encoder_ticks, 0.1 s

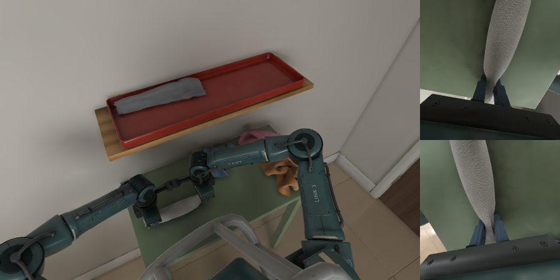R joints 111 28 -119 98 -74 69 -28, 464 -116 26, 0 0 -100, 100 1 0, 18. L joints 109 20 -117 95 107 -69 -23, 464 68 26, 1 0 -100, -100 0 -1, 17. Torso joints 250. Base. Camera 53 44 836, 60 -29 -75, -44 -90 -1
3306,2364,692,3166,1209,2836,1732,18,3291,2279,716,3125,3265,1259,1785,17,250,0,0,2048

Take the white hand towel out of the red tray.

3304,2364,692,3164,1208,2834,1731,17,3287,2277,716,3119,3268,1257,1781,15,250,0,0,2048
